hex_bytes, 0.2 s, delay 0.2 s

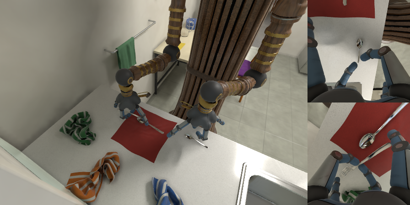R -135 739 563, 0 100 0, -55 0 -84, 3, tips 0 -11 162, 116 0 177, 0 11 162, -120 0 176. L 219 692 422, 0 100 0, -25 0 97, 20, tips 0 20 163, 146 0 157, 0 -19 163, -146 0 157. Camera 1701, 0 75 67, 100 0 0

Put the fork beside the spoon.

9897A88068028007EBFFF800800800800800800800800800800800800800800800800800800E5E800800800800800800800800800800800800
